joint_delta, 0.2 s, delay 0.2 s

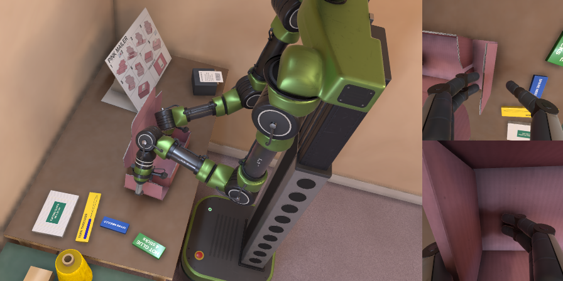R joints -27 3 74 -36 -98 -60, 418 -127 17, 0 -3 -100, 3 100 -3, 47, tips 0 -42 145, 12 24 144, -12 22 144. L joints -13 -4 102 -32 -102 -86, 429 178 126, 0 -14 -99, 6 99 -14, 45, tips 0 32 145, 12 -31 146, -12 -31 146. Torso joints 762. Base. Camera 213 877 1372, 1 -62 -79, -97 -20 14

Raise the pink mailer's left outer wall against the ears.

R495506477500508511508t500502500i500509503m500509503 L490522403506568532501t500500500i500499500m500500500 T499 B500500500
